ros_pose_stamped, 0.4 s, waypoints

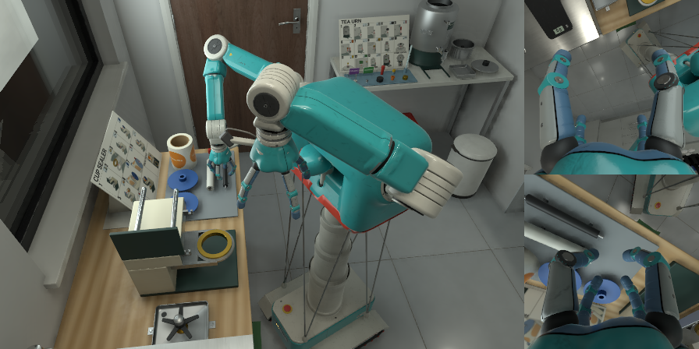R 279 -380 136, 0 -1 -100, 66 75 -1, 48, tips 0 -32 123, 29 0 123, 0 29 123, -29 0 123. L 398 226 651, 0 0 -100, 0 -100 0, 126, tips 0 73 123, 73 0 123, 0 -73 123, -73 0 123. Base. Camera 660 670 1190, -34 -63 -70, -87 49 -3
right_pose: {position: {x: 0.2787, y: -0.3804, z: 0.1356}, orientation: {x: 0.355, y: 0.935, z: -0.004, w: 0.000}}
right_gripper: {position: 0.0476}
right_thumb: {thumb_x: 0.0000, thumb_y: -0.0323, thumb_z: 0.1232}
right_index: {index_x: 0.0292, index_y: 0.0000, index_z: 0.1230}
right_middle: {middle_x: 0.0000, middle_y: 0.0287, middle_z: 0.1228}
right_ring: {ring_x: -0.0286, ring_y: 0.0000, ring_z: 0.1228}
left_pose: {position: {x: 0.3983, y: 0.2259, z: 0.6507}, orientation: {x: 1.000, y: 0.000, z: -0.001, w: 0.000}}
left_gripper: {position: 0.1261}
left_thumb: {thumb_x: 0.0000, thumb_y: 0.0727, thumb_z: 0.1231}
left_index: {index_x: 0.0728, index_y: 0.0000, index_z: 0.1231}
left_middle: {middle_x: 0.0000, middle_y: -0.0728, middle_z: 0.1231}
left_ring: {ring_x: -0.0728, ring_y: 0.0000, ring_z: 0.1231}
base: {forward: 0.0000, left: 0.0000, turn_left: 0.000}

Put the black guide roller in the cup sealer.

right_pose: {position: {x: 0.2380, y: -0.4722, z: 0.1056}, orientation: {x: 0.546, y: 0.838, z: -0.003, w: 0.000}}
right_gripper: {position: 0.0447}
right_thumb: {thumb_x: 0.0000, thumb_y: -0.0295, thumb_z: 0.1229}
right_index: {index_x: 0.0292, index_y: 0.0000, index_z: 0.1232}
right_middle: {middle_x: 0.0000, middle_y: 0.0288, middle_z: 0.1230}
right_ring: {ring_x: -0.0290, ring_y: 0.0000, ring_z: 0.1229}
left_pose: {position: {x: 0.3991, y: 0.2258, z: 0.6512}, orientation: {x: 1.000, y: 0.000, z: 0.000, w: 0.000}}
base: {forward: 0.0003, left: 0.0000, turn_left: 0.000}
